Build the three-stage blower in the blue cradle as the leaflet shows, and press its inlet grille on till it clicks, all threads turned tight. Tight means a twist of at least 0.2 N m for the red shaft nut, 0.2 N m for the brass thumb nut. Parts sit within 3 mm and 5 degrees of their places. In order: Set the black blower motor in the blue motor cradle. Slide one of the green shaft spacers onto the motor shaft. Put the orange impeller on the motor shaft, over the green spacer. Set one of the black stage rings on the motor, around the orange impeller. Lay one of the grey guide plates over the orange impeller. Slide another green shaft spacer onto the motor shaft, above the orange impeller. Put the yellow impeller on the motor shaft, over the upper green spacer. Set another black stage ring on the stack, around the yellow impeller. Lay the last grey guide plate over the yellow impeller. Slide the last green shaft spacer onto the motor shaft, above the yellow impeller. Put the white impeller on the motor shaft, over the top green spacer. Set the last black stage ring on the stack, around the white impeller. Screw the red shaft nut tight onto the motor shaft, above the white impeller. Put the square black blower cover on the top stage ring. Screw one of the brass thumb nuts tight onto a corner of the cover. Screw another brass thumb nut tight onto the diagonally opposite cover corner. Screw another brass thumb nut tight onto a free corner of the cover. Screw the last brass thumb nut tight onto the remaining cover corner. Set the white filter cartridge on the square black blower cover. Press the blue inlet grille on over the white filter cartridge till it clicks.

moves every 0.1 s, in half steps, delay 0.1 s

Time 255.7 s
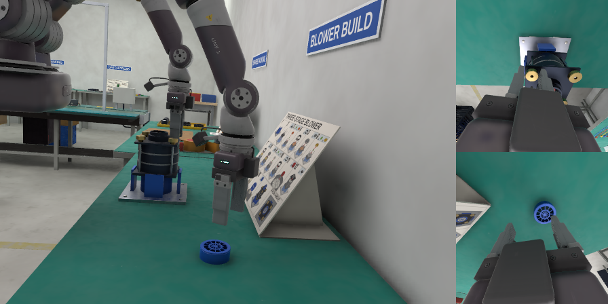C511 R508565412500600500460500408077e468450414 L465543507499600500505500400031e422430505

L497498500499382498500
L496498501500382500500
L497500502500380500500
L498500501499382498500
L498498501499382498500
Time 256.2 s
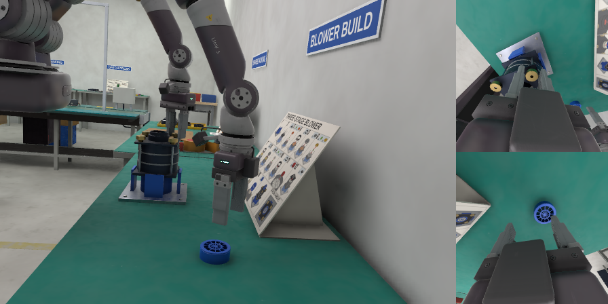C511 R508565412500600500460500408077e468450414 L465543507500600501592501461031e422430505

L497498500500382500500
L497498500500382500500
L498498501499382498500
L498498501499382498500
L496498501500382500500
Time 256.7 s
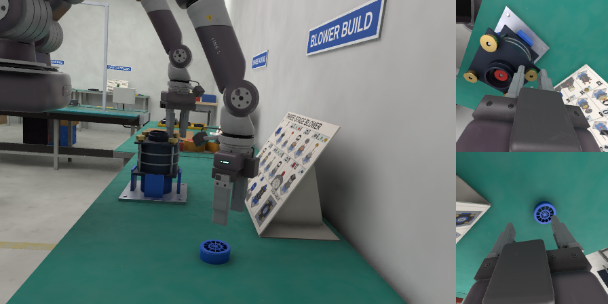C511 R508565412500600500460500408077e468450414 L465543507500600500575500566031e422430505

L496498501500390500500
L498498501500430500500
L498500501500476500500
hold
hold
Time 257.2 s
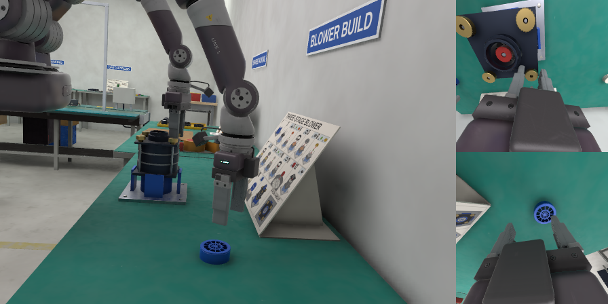C511 R508565412500600500460500408077e468450414 L465543507500600500520500598031e422430506

L497498500502550499469
L497498500500600500500
L497498502500618500500
L497498502500618500500
L497498502500620500500
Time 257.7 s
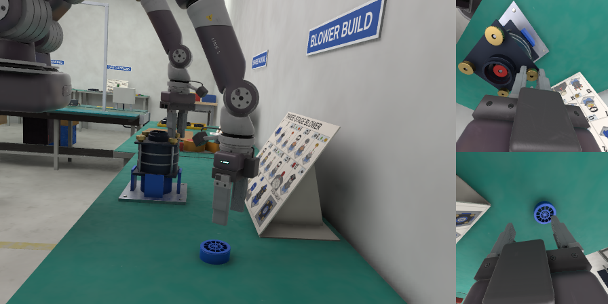C511 R508565412500600500460500408077e468450414 L465543507500600500578500562024e422430505

L497498502500620500500
L497498502500620500500
L498498501500620500500
L498498501500618500500
L498498501500620500500
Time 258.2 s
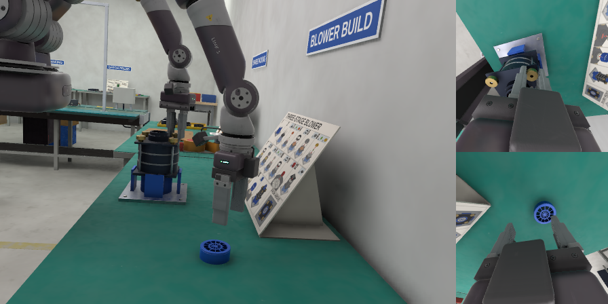C511 R508565412500600500460500408077e468450414 L465543507500600500590500456024e422430505

L498498501500620500500
L498498501500618500500
L498498501500618500500
L498498501500620500500
L498498501502618499500
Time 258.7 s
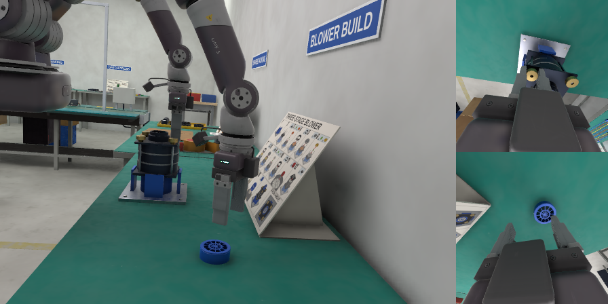C511 R508565412500600500460500408077e468450414 L465543507500600500499500400024e422430505

L498498501502618499500
L498498501500620500500
L498498501500620500500
L498498501502618499500
L498498501502620499500
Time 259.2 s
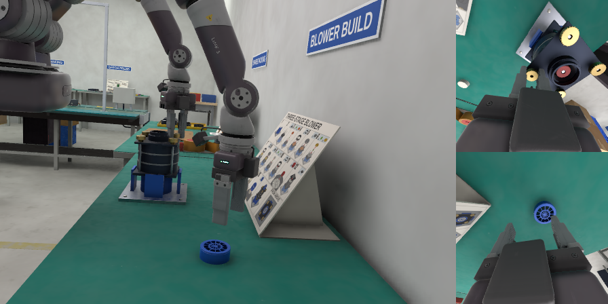C511 R508565412500600500460500408077e468450414 L465543507500600500410500457024e422430506

L498498501500618500500
L497498500500620500500
L497498500500620500500
L497498500500618500500
L497498500500616500500
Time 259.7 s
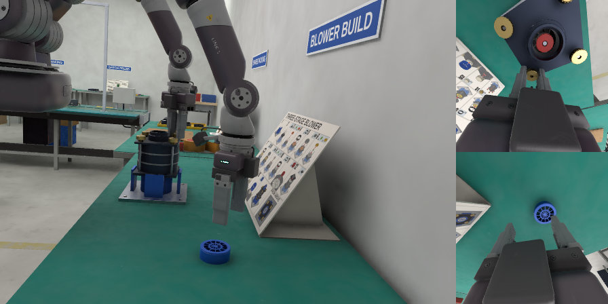C511 R508565412500600500460500408077e468450414 L465543507500600500422500562024e422430505

L497498500500610500500
L497498500500570500500
hold
hold
hold
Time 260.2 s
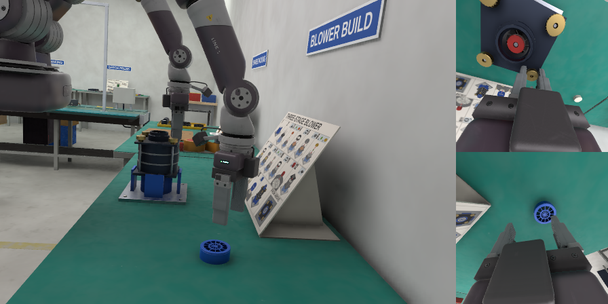C511 R508565412500600500460500408077e468450414 L465543507500600500475500597024e422430505

L497498500500450500510
L497498500500400500507
L497498500500382500500
L497498502500382500500
L497498502500380500500
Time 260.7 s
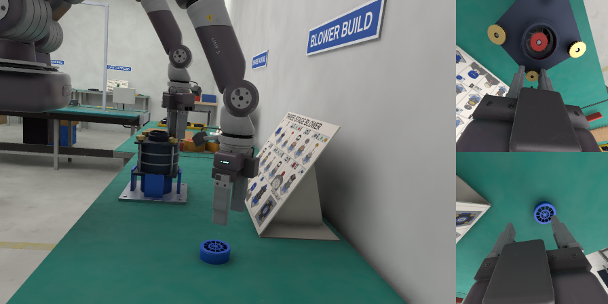C511 R508565412500600500460500408077e468450414 L465543507500600500419500558031e422430505

L497500502500380500500
L498500501500382500500
L497498500500382500500
L497498500500382500500
L496498501500380500500
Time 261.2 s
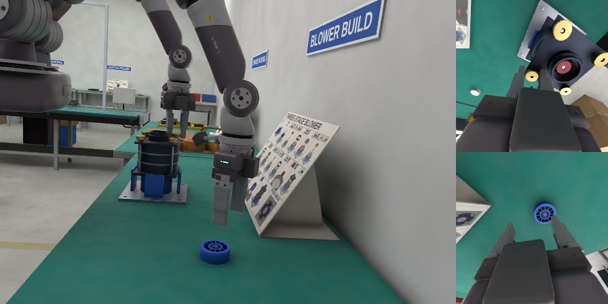C511 R508565412500600500460500408077e468450414 L465543507500600500412500452031e422430505

L497498502500382500500
L498498501500382500500
L498500501500382500500
L497498500500382500500
L497498500499382498500
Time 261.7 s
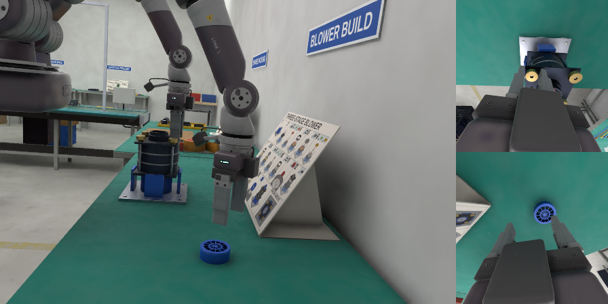C511 R508565412500600500460500408077e468450414 L465543507499600501505501400031e422430505

L497498502499382498500
L497498502500382500500
L497498500500382500500
L497500500500382500500
L498500501499382498500
